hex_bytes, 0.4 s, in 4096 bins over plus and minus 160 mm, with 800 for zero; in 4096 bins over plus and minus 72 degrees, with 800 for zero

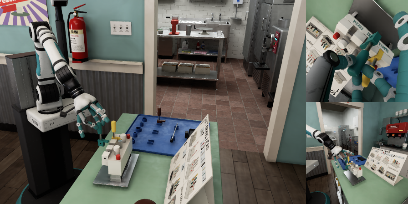R -228 537 1002, 55 79 -28, 46 0 89, 17, tips 0 -16 146, 89 -29 145, 10 13 146, -10 14 146, -89 -29 145. Camera 756, 0 39 92, 100 -1 0

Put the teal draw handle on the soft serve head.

7CD81285B808809800FC6800800800800800800800800800800800800800800800
